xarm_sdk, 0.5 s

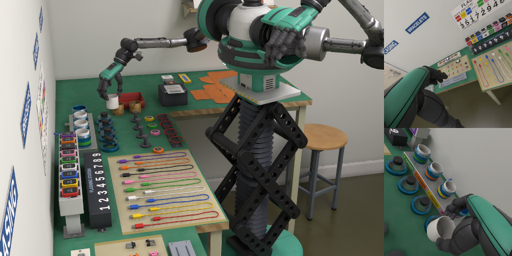R 417 -406 923, 0 0 -100, 98 18 -1, 44, tips 15 16 125, 24 74 125, 6 75 125, -10 40 60, -21 40 54. L 235 476 1279, 0 0 -100, -100 0 0, 96, tips 15 12 123, 21 -106 124, 4 -106 125, -13 -107 122, -28 -104 102. Base. Camera 1071 1506 1634, -44 -81 -39, -88 47 0
right.set_servo_cartesian([417.0, -406.0, 923.2, -179.7, 0.2, 100.3])
right.set_gripper_position(391)
right.move_thumb(15.1, 15.6, 124.5)
right.move_index(24.0, 74.3, 125.3)
right.move_middle(6.3, 75.1, 125.3)
right.move_ring(-9.6, 40.5, 59.7)
right.move_little(-21.1, 39.8, 54.4)
left.set_servo_cartesian([235.1, 476.0, 1279.1, 180.0, 0.0, -89.9])
left.set_gripper_position(850)
left.move_thumb(15.1, 12.0, 123.1)
left.move_index(21.1, -105.7, 124.2)
left.move_middle(4.0, -106.2, 125.3)
left.move_ring(-12.5, -106.9, 121.6)
left.move_little(-28.1, -104.4, 102.2)
base.move(0.0, 0.0, 0.0)

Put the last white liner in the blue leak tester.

right.set_servo_cartesian([526.3, -441.5, 942.8, -179.7, 0.2, 100.2])
right.set_gripper_position(260)
right.move_thumb(16.1, 25.6, 123.5)
right.move_index(23.7, 70.3, 124.5)
right.move_middle(6.3, 69.8, 124.2)
right.move_ring(-10.6, 42.4, 55.7)
right.move_little(-21.3, 41.3, 50.8)
left.set_servo_cartesian([235.9, 475.8, 1279.1, 179.9, 0.0, -89.9])
base.move(0.1, -0.1, 0.0)
